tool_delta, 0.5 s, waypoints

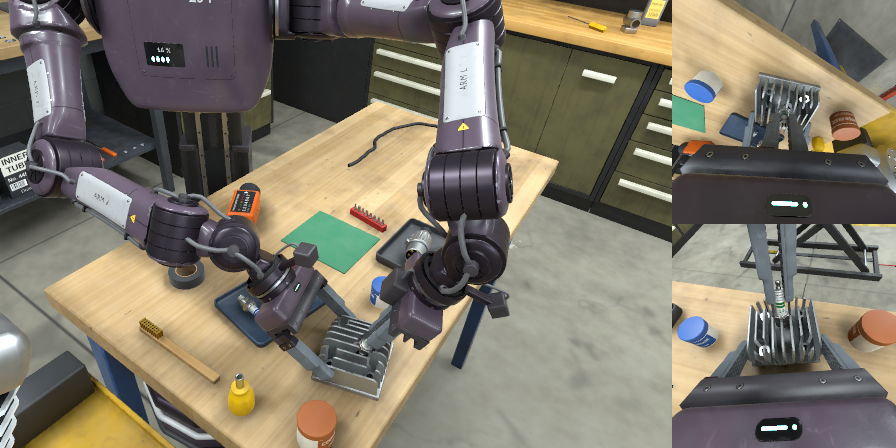R 39 555 449, 70 67 -22, -30 0 -95, 99. L 94 512 431, -40 90 13, -19 6 -98, 11. Base. Camera 588, 4 60 80, 100 -7 0

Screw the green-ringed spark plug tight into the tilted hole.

R500500500500500500490 L500501501500500622489 B500500500
